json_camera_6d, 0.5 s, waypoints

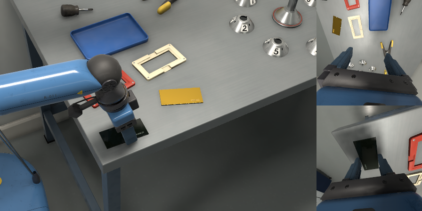R -78 57 1170, 15 55 82, -44 -71 55, 50. L 23 -365 1188, -6 63 78, -32 -75 58, 94. Camera 962, 6 -63 -78
{"right": {"position": [-0.078, 0.057, 1.170], "rotation": [-0.888, 0.440, -0.133, -0.436, -0.713, 0.550], "gripper": 0.050}, "left": {"position": [0.023, -0.365, 1.188], "rotation": [-0.944, 0.219, -0.246, -0.324, -0.746, 0.582], "gripper": 0.094}}

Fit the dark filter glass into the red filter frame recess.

{"right": {"position": [-0.086, 0.015, 1.158], "rotation": [-0.888, 0.441, -0.132, -0.436, -0.711, 0.552], "gripper": 0.045}, "left": {"position": [0.023, -0.364, 1.188], "rotation": [-0.944, 0.219, -0.246, -0.324, -0.746, 0.581], "gripper": 0.094}}
